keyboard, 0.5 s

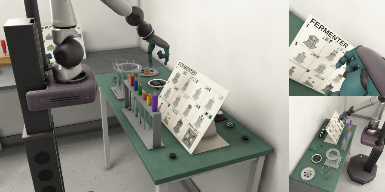R 62 395 1168, -1 100 -1, 95 1 32, 34, tips 15 13 124, 16 81 125, 6 43 74, -10 40 66, -21 39 59. Base. Camera 711, 0 43 90, 100 0 0

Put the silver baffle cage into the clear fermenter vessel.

> a22 f17 w93 q1 z2
